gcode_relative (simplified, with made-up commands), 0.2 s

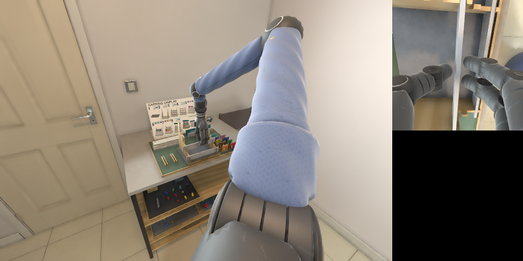R 459 -846 109, -5 4 -100, -82 57 7, 14, tips 0 -19 176, 15 17 178, -15 17 178. Base. Head -62 28. Camera 96 -90 654, 41 -77 -48, -88 -47 0

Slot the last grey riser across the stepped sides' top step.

G91 G1 X0.6 Y-0.5 Z9.8 A0.0 B0.0 C0.0 S13.8
